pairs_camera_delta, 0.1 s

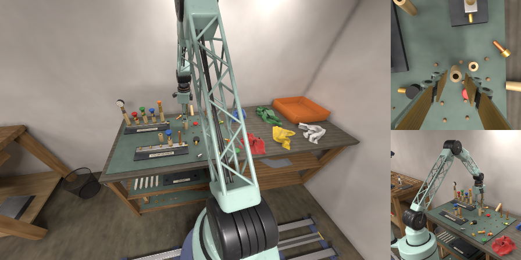R -81 -102 1077, 0 75 66, 9 -66 74, 45. Base. Head -45 41. Camera 766, 0 -75 -66

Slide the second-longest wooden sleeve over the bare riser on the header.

position x=+0 y=+17 z=+14 | base forward=+0 left=+0 turn_left=+0.0
